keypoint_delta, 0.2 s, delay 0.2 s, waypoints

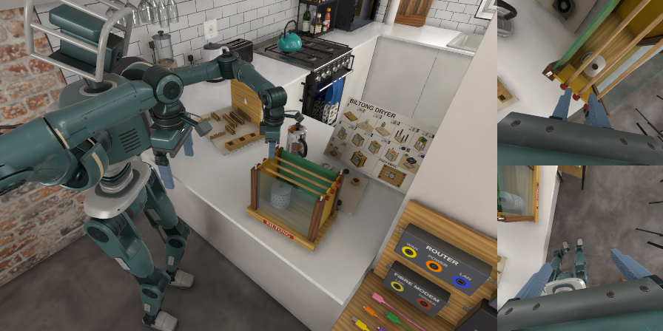R -166 461 537, 0 100 0, -22 0 -98, 110. L 80 641 828, 1 100 0, -12 0 -99, 31. Base. Camera 899, 0 65 76, 100 0 0

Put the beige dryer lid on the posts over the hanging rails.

R500500500 L489500575531499506468500494 B500500500
